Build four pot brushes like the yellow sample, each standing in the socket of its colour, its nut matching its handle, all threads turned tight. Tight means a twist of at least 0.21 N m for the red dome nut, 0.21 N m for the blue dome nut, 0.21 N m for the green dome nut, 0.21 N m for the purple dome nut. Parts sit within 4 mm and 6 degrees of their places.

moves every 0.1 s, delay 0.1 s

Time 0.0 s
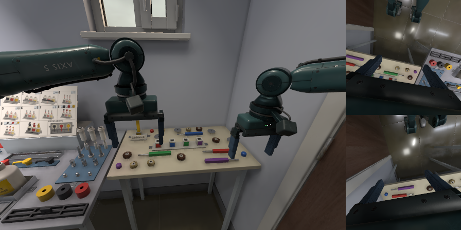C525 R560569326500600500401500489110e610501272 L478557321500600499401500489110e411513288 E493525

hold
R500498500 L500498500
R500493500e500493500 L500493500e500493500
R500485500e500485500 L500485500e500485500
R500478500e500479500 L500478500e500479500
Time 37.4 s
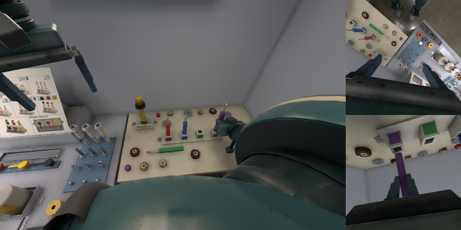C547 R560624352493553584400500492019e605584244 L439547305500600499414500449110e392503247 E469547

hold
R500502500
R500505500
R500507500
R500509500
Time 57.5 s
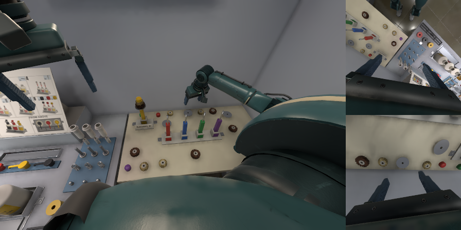C547 R528626389490596524408500462079e586574318 L439547305500600499414500449110e392503247 E469547

R498530507499500499500
R500519504
R500509502
R500503501
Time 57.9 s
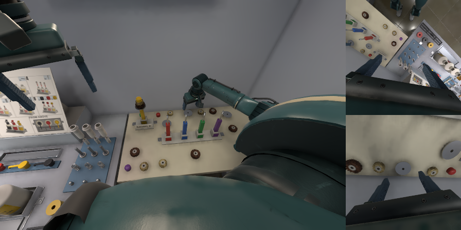C547 R528638391491597522408500461079e578579320 L439547305500600499414500449110e392503247 E469547

hold
hold
hold
R500506501
R499512502
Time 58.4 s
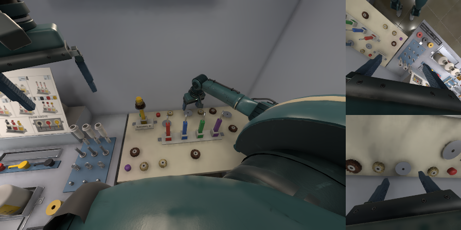C547 R527638392491597522408500461079e578579320 L439547305500600499414500449110e392503247 E469547

R498521504
R498527506
R497529506
R497525506
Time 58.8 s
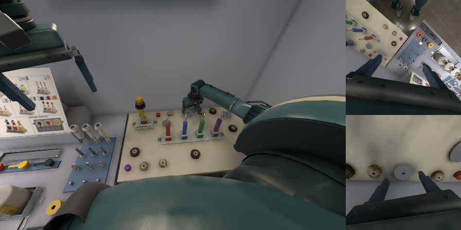C547 R527648393491597522408500461079e574582320 L439547305500600499414500449110e392503247 E469547

R498518504
R499513502
hold
hold
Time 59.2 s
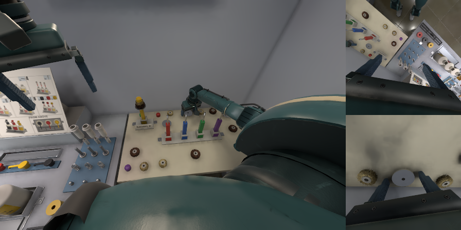C547 R526655395491597522408500461079e569584320 L439547305500600499414500449110e392503247 E469547

hold
R501500500500500500462
hold
hold
hold
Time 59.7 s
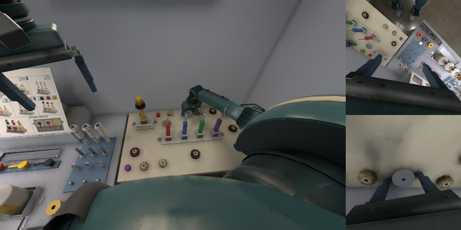C547 R526655395491597522408500461070e569585320 L439547305500600499414500449110e392503247 E469547

hold
hold
hold
hold
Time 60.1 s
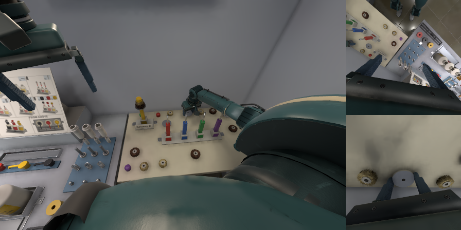C547 R526655395491597522408500461052e569585320 L439547305500600499414500449110e392503247 E469547

R500496500
R500489500
R500475499500499500500
R499463497500497500500
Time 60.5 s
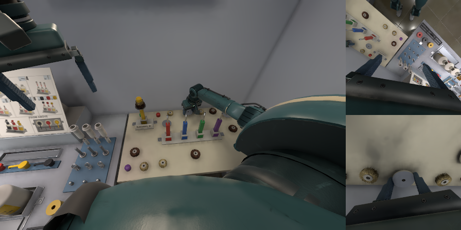C547 R526652395491597522408500461053e570584320 L439547305500600499414500449110e392503247 E469547

R498454494499491500500
R497451490499485500500e519480504
R495454482500480500500e522480501
R493457473500477500500e524481498
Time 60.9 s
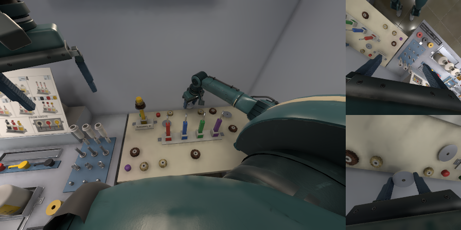C547 R525632392488597520415500447053e577578321 L439547305500600499414500449110e392503247 E469547

R492462465499476500500
R492464462499475500500
R492465461499475500500
R492465461499475500500
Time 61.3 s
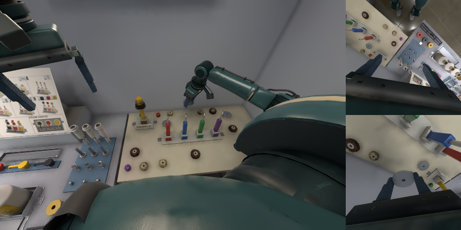C547 R522616377481597515439500421053e587570320 L439547305500600499414500449110e392503247 E469547

R491465460499475500500
R491465460499475500500
R492465460499477500500
R493469463500481500500
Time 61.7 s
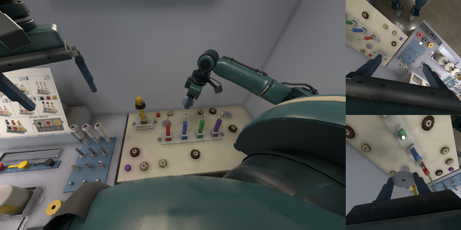C547 R518601360478597506471500404053e593564318 L439547305500600499414500449110e392503247 E469547

R494484471500487501500
R495502479499492501500
R497515489
R498520495
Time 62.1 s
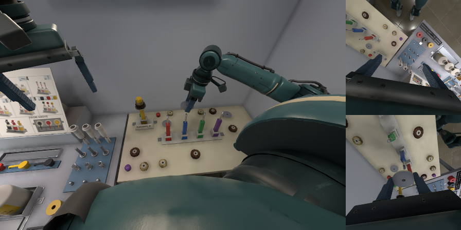C547 R516597349476597502487499401053e595561318 L439547305500600499414500449110e392503247 E469547

R499516498
R500509499
hold
hold
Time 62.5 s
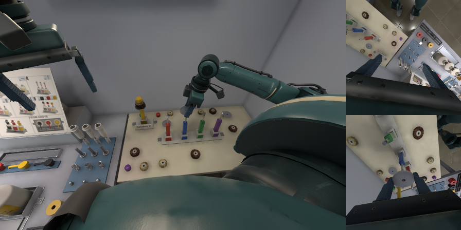C547 R516602348476597502487499401053e596562316 L439547305500600499414500449110e392503247 E469547

hold
R500501500
R501502500
R502503500
R501503500
R500505500
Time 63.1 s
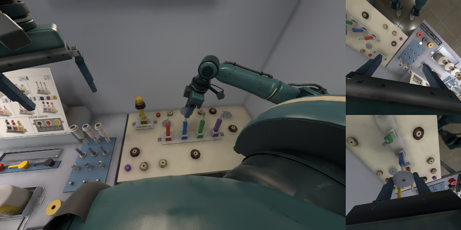C547 R516603348476597502487499401053e596562316 L439547305500600499414500449110e392503247 E469547

R500506500
R500507500
R501506500
R500504500
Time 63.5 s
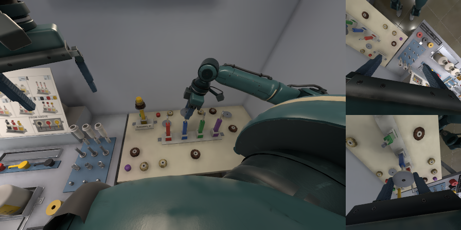C547 R516606348476597502487499401053e597562316 L439547305500600499414500449110e392503247 E469547

hold
hold
hold
R500505500
R500511500
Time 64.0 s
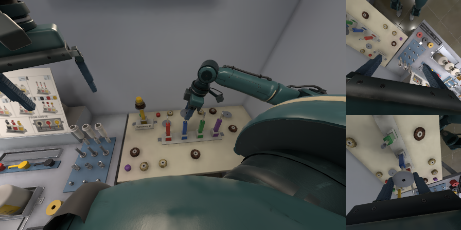C547 R516607348476597502487499401053e597563315 L439547305500600499414500449110e392503247 E469547

R500519500
R500523500
R500523500
R500520500
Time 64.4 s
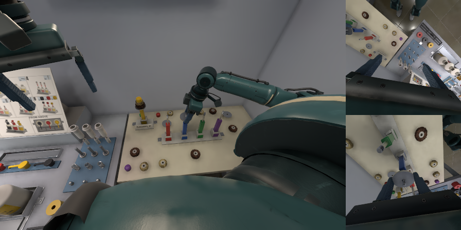C547 R516614348476597502487499401053e597565314 L439547305500600499414500449110e392503247 E469547

R500514500
R500508500500500501515
R500503500
R500500500500500500500
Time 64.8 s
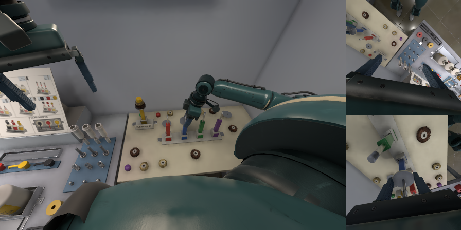C547 R516620348476597502487499401053e597567313 L439547305500600499414500449110e392503247 E469547

R500500500
hold
hold
hold
R500495500
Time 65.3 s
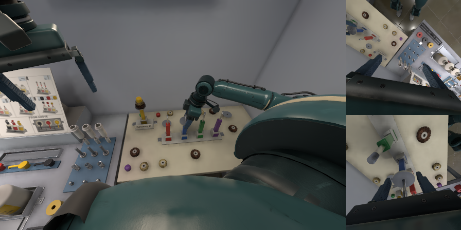C547 R516621348476597502487499401068e597567313 L439547305500600499414500449110e392503247 E469547

R501489500
R503475501
R507464502500500499500
R516459503500502498500
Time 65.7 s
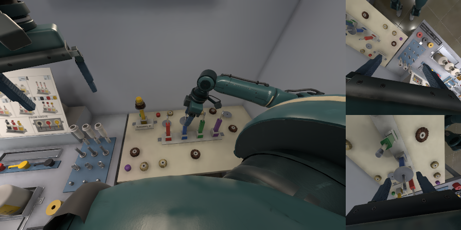C547 R517613349476597502487499401068e597565314 L439547305500600499414500449110e392503247 E469547

R527461505500503496511
R539472508499504495500
R548483510499505493500
R552492511498506492500
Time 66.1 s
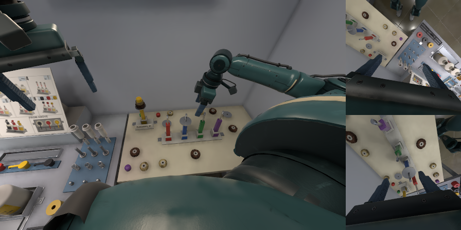C547 R530599351482598503482499402079e603552312 L439547305500600499414500449110e392503247 E469547

R554494511498506492500
R554496511498506493500
R554497510498506492500
R554499510498507492500
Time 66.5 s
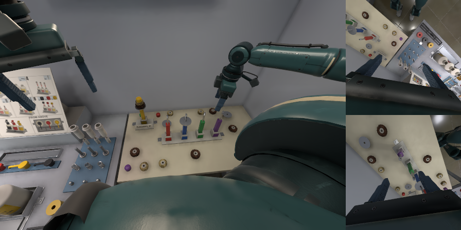C547 R553596356493600501473499404079e610532304 L439547305500600499414500449110e392503247 E469547

R553503511498507492500
R553509511498507492500
R551516510497506492500
R549522509497506492500
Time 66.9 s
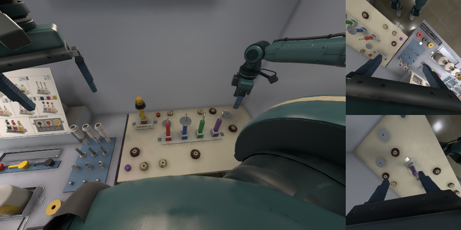C547 R576599360504600498464499407079e611521300 L439547305500600499414500449110e392503247 E469547

R546527508497506493500
R544531508497507493500
R542534508497507492500
R539537507497506493500
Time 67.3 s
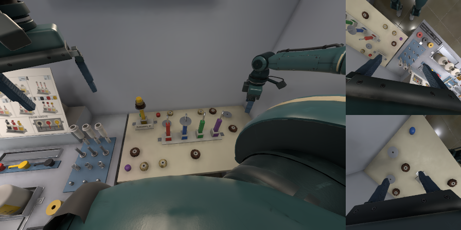C547 R596610363514599492455499411079e611525302 L439547305500600499414500449110e392503247 E469547

R535538506498505494500
R531540504498504495500
R525540502499502496500
R517535500500501498500
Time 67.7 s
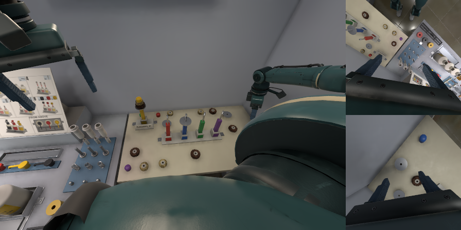C547 R610627365521597486449499414079e610537306 L439547305500600499414500449110e392503247 E469547

R510527499
R505517499
R502508500
R500503500
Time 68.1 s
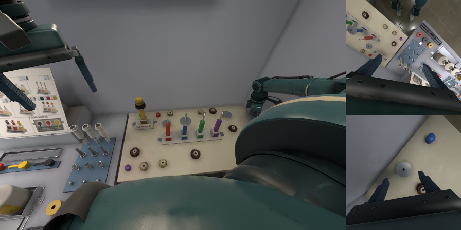C547 R614637364522597487449500414079e609546307 L439547305500600499414500449110e392503247 E469547

hold
hold
hold
R501505500
R502512499
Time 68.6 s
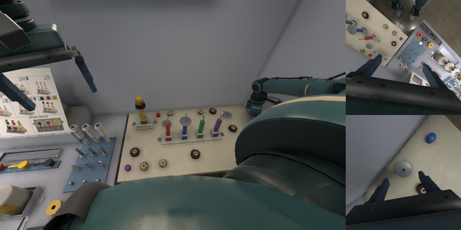C547 R614637364522597487449500414079e608546307 L439547305500600499414500449110e392503247 E469547

R504521497
R505527497
R506528497
R505526497
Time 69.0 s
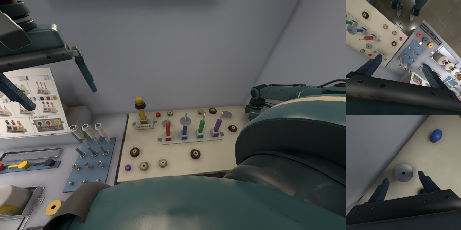C547 R616647363522597486449500414079e607552307 L439547305500600499414500449110e392503247 E469547

R504520497
R502512498
R501505500
R500502500
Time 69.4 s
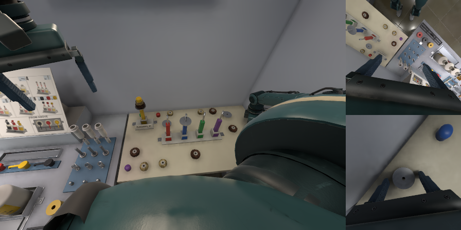C547 R617654362522597487449500414079e605558307 L439547305500600499414500449110e392503247 E469547

hold
R500500500499500500462
hold
R500500500500500500500
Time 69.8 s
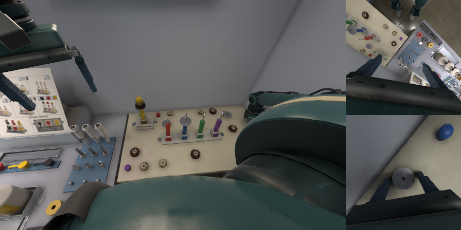C547 R617654362522597486449499414070e605559308 L439547305500600499414500449110e392503247 E469547

hold
hold
hold
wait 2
R499495501
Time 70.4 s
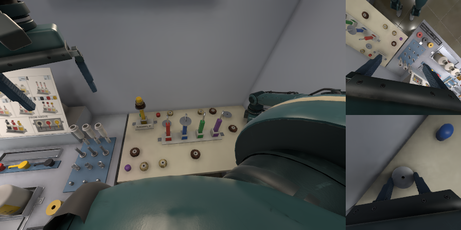C547 R617654362522597486449499414053e605559308 L439547305500600499414500449110e392503247 E469547

R498488501
R495475503
R491462504500502500500
R487453504500506500500
